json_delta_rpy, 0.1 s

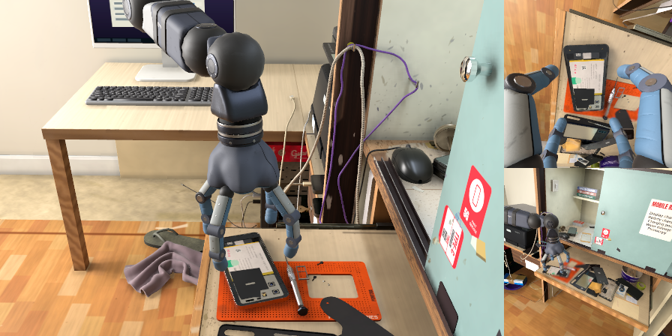R 159 254 63, 6 9 -99, 8 99 10, 119, tips 0 -67 147, 67 0 146, 0 67 146, -68 0 147. Base. Camera 669 509 488, -79 -38 -48, -44 90 0

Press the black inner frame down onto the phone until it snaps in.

{"arm": {"position": {"x": -2.0, "y": -2.2, "z": 11.1}, "rotation": {"roll": 3.1, "pitch": -2.0, "yaw": -0.1}, "grip": 0.80}}
